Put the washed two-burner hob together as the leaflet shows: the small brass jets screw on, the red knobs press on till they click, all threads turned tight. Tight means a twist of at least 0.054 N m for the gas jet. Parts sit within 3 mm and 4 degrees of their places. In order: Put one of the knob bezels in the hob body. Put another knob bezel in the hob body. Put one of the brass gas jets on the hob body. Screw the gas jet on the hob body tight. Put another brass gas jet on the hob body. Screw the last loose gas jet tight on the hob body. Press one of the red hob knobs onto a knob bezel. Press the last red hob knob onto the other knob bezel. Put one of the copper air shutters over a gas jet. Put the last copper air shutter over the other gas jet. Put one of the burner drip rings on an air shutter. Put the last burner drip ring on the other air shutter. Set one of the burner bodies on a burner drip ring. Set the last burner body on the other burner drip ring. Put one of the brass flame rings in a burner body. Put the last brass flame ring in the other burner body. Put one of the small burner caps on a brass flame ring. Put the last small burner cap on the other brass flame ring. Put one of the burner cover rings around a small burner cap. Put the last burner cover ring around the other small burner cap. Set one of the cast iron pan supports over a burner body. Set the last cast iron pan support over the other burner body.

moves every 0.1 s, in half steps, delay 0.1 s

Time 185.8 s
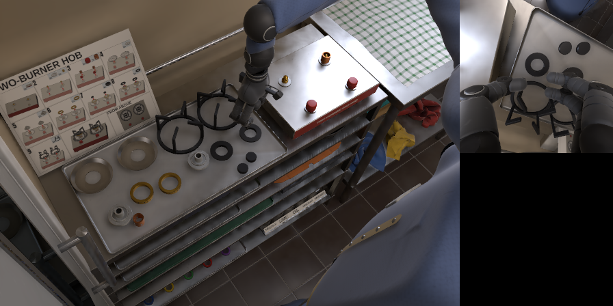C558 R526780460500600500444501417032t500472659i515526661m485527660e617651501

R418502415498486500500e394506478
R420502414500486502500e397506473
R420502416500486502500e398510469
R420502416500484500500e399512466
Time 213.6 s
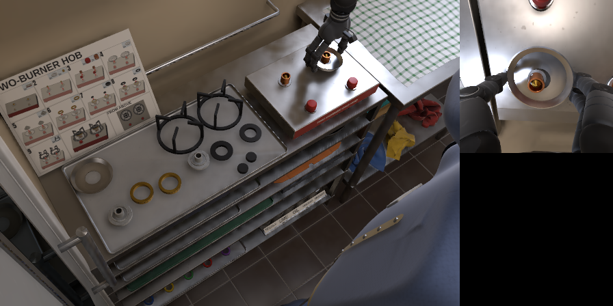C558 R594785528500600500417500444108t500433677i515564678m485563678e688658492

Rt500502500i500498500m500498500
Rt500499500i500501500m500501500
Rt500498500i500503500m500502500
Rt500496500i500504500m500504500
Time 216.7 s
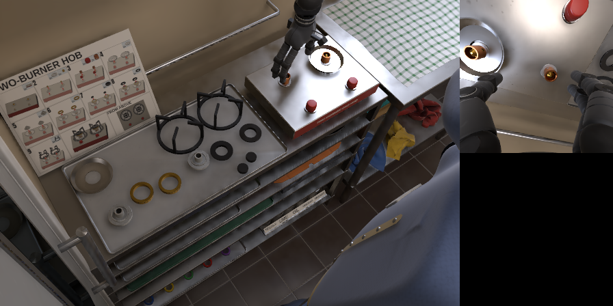C558 R561773508500600500435500424131t500422676i515576678m485576678e662649499

R401490437498466500500
R401490437499466502500
R401492437500466502500e402494503
R401494437500464502500e397488498
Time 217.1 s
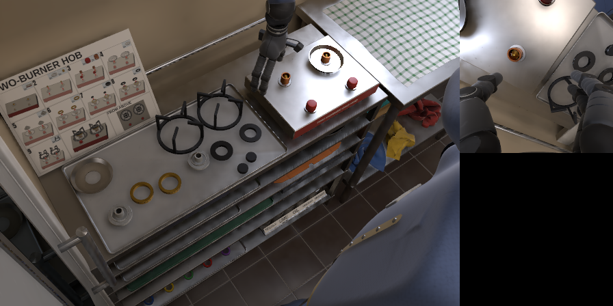C558 R540771496500600500456500410131t500422676i515576678m485576678e640646502

R401494437500464500500
R403494437500466500500
R402494435500466502500
R401496437500466502500e397494481
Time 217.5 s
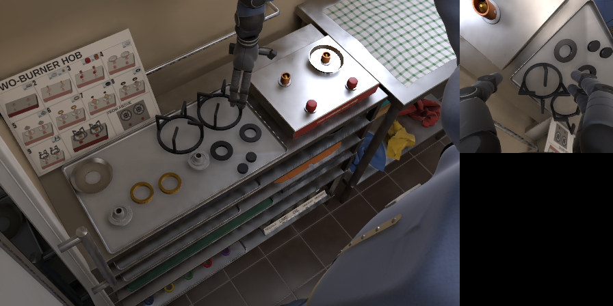C558 R522771485501600500478500403131t500422676i515576678m485576678e617643500

R401498437500466500500
R401498437500466500500
R402498435499466502500
R403498437500466502500e403498466
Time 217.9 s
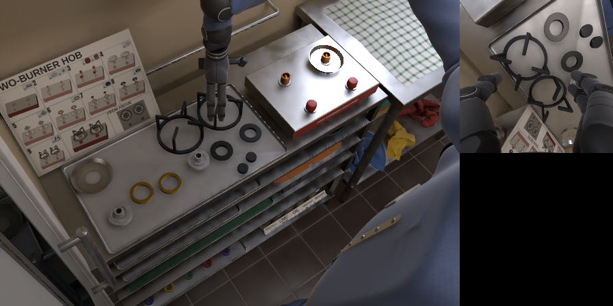C558 R498771471501600500506500400131t500422676i515576678m485576678e594642495

R401500437500466502500e398496459
R401500437500466502500
R403502439500466502500
R401502437500464502500
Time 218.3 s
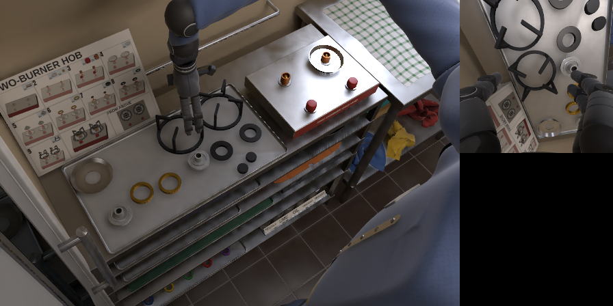C558 R477771458500600500530500405131t500422676i515576678m485576678e572642487

R401504437500464502500e401504439
R403506437500466502500
R403506437502466501500
R401508437502466501500
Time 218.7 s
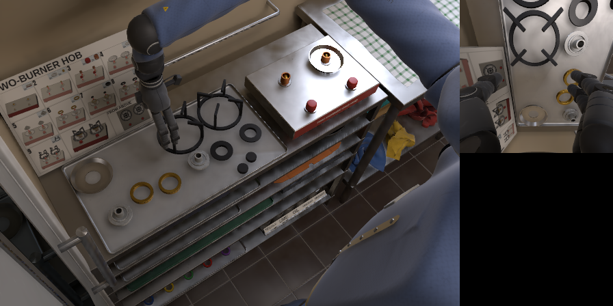C558 R457773446500600499554499416131t500422676i515576678m485576678e552642474

R403512439500466502500
R403514439500466502500e410516415
R403516439500466502500
R403518437502466501500
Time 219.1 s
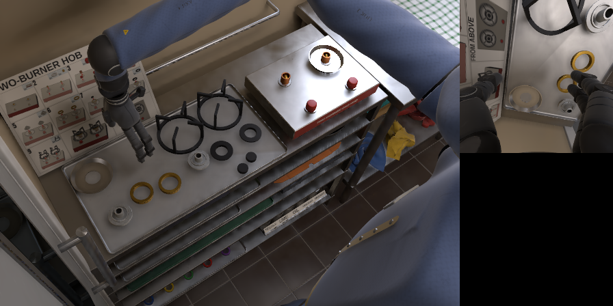C558 R436776433501600499573499431131t500422676i515576678m485576678e533645458

R407528440502466501500
R413534445500466502500
R433542459500466502500
R457544473503468503500e463556447
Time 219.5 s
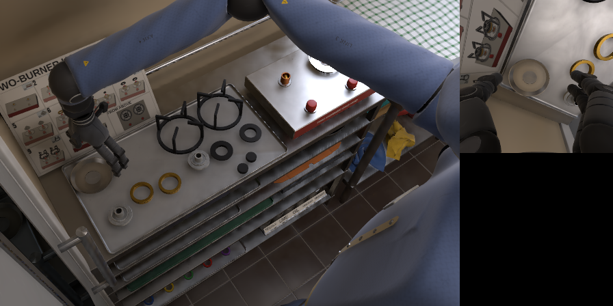C558 R418780422501600499586499449131t500422676i515576678m485576678e516651437

R480536486503474503500e482552476
R497526497500484502500e492532492
Re497520497
R502498500500498502500
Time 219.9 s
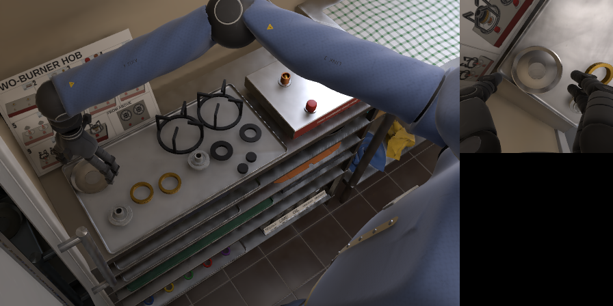C558 R410790417501600500595499469131t500422676i515576678m485576678e511659430

R502498500
hold
hold
hold
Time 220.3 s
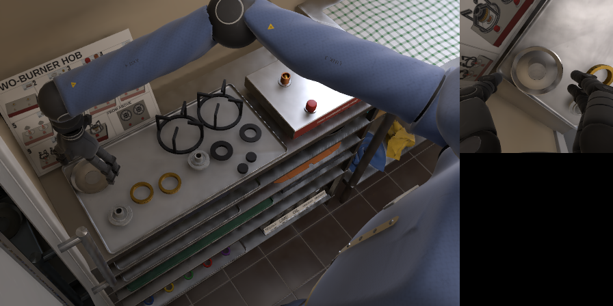C558 R410790417500600500595500470131t500422676i515576678m485576678e511660431

hold
R504498499
hold
hold
hold
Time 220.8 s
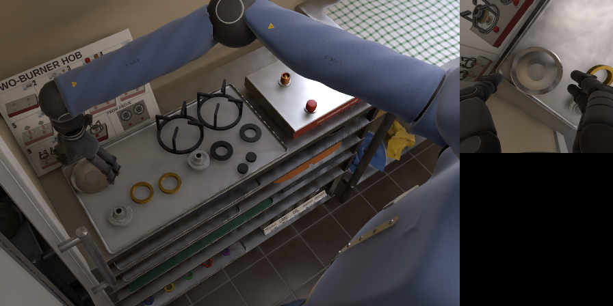C558 R410790418500600500595500470131t500422676i515576678m485576678e511659431

R501510498
R501522498
R501530498e496546493
R501528498e495546495
R503524497e497540495
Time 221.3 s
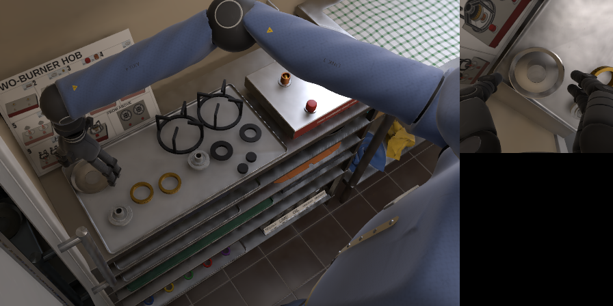C558 R410794418500600500595500470131t500422676i515576678m485576678e511663431

R501516498e496526491
R501510498
R501504498
hold
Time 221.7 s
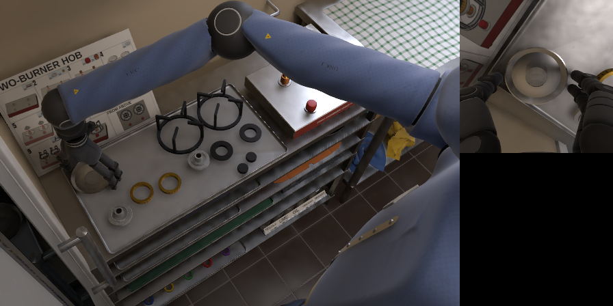C558 R410799418500600500595500470131t500422676i515576678m485576678e511668430

hold
Rt500505500i500495500m500495500
Rt500506500
Ri500494500m500495500
Ri500494500m500495500
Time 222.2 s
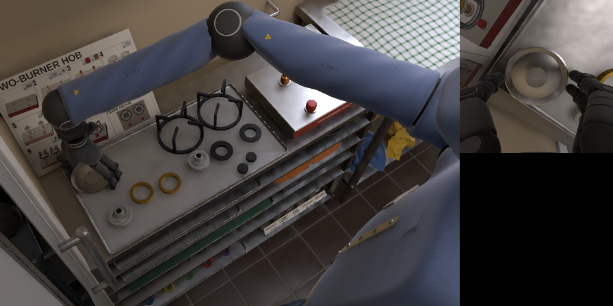C558 R410799418500600500595500470122t500427676i515571678m485572678e511668430

Rt500502500i500494500m500494500
R501498498i500494500
Rt500499500i500498500m500499500
Rt500503501i500497501m500498501
Rt500507502i500495501m500496501
Rt500509502i500494501m500494501
hold
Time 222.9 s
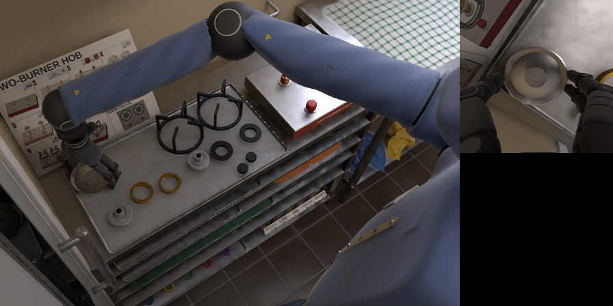C558 R410799418500600500595500470117t500428677i515567678m485568678e511668431

R501494498t500510501i500492501m500493501
R501488498
R501478498
R502470500
R502468500
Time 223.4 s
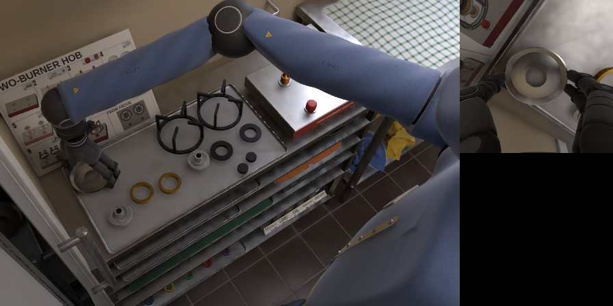C558 R410796417500600500595500470116t500429677i515567678m485567678e511667431

R502472500
R501482498
hold
hold
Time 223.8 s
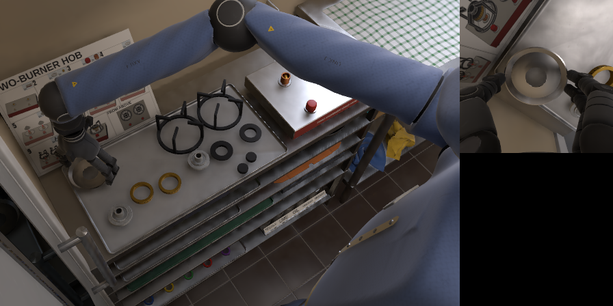C558 R410792417500600500595500470116t500429677i515567678m485567678e511664432

hold
R504488501500504500500
R511476504500510500500
R526460512500520500500
R544452522500528500500
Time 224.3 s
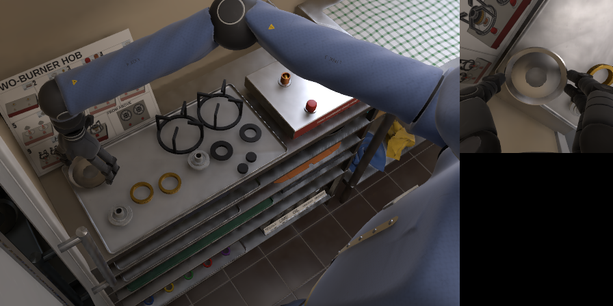C558 R411790418500600500594500467116t500429677i515567678m485567678e512662433

R569452537500532500500
R583458546500532500500
R593462552498530499500e570476586
R597468555498530499500
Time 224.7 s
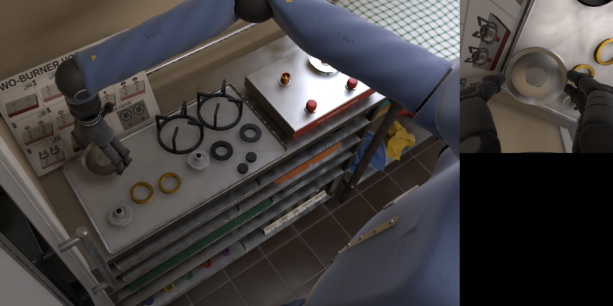C558 R423781425499600501585501448116t500429677i515567678m485567678e523656449

R597474553500532498500
R597476553500532498500
R595480551498532499500
R595482553497532497500
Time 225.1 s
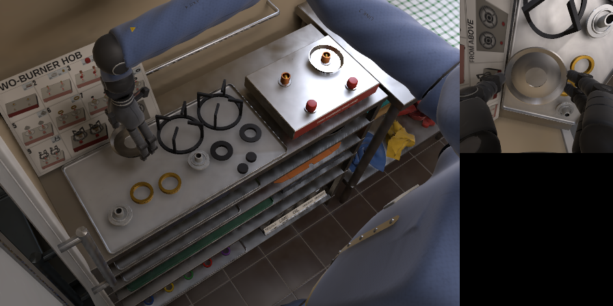C558 R443776437499600501571501430116t500429677i515567678m485567678e541652468

R595484553499530496500e582492559
R595484553500530498500
R597486553500532498500e586478549
R597488553500532498500e584464542
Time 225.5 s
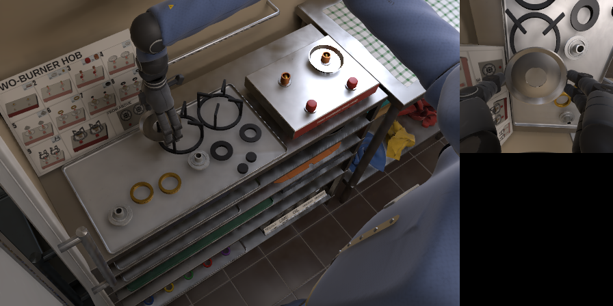C558 R463773449499600500553501415116t500429677i515567678m485567678e561650482

R595486553500530498500e585472539
R595488553500530498500e592494542
R597490555500532498500e596504541
R597490553500532498500e600508538
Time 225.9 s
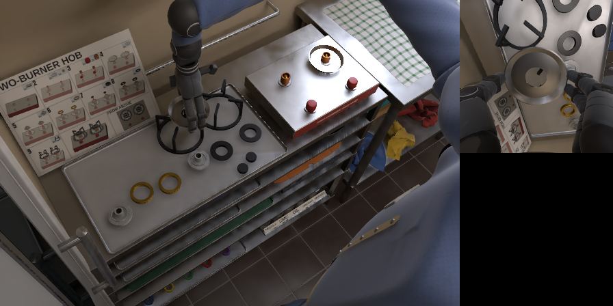C558 R484770460499600500533501405116t500429677i515567678m485567678e580645491

R597492553500532498500e598506532
R597492553500530498500e604504529
R595492553500530498500e600504523
R595492553500532498500e604506520
